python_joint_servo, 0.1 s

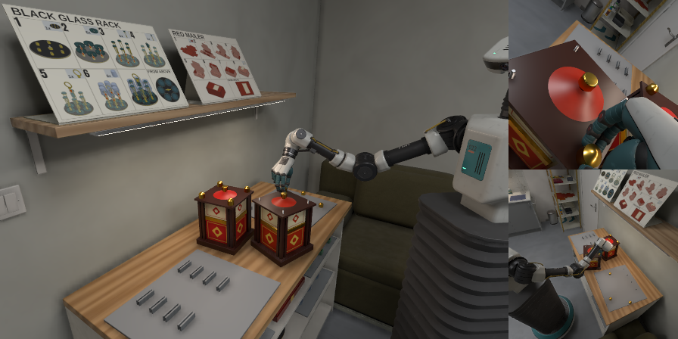R joints 50 25 67 50 -97 -51, 592 -354 236, -1 0 -100, 64 77 0, 16, tips 14 31 124, 24 63 125, 6 62 125, -10 40 63, -21 39 57. Torso joints 443. Base. Camera 790 782 724, -5 -94 -33, -100 6 0
arm.servo_j([0.868, 0.443, 1.170, 0.881, -1.700, -0.891])
arm.gripper.move(0.016)
arm.move_thumb(0.014, 0.031, 0.124)
arm.move_index(0.024, 0.063, 0.125)
arm.move_middle(0.006, 0.062, 0.125)
arm.move_ring(-0.010, 0.040, 0.063)
arm.move_little(-0.021, 0.039, 0.057)
torso.move(0.443)
base.move(0.000, 0.000, 0.000)

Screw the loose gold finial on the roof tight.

arm.servo_j([0.744, 0.435, 1.380, 0.742, -1.595, -0.530])
arm.gripper.move(0.001)
arm.move_thumb(0.018, 0.054, 0.116)
arm.move_index(0.022, 0.052, 0.122)
arm.move_middle(0.006, 0.050, 0.120)
arm.move_ring(-0.010, 0.040, 0.060)
arm.move_little(-0.020, 0.040, 0.055)
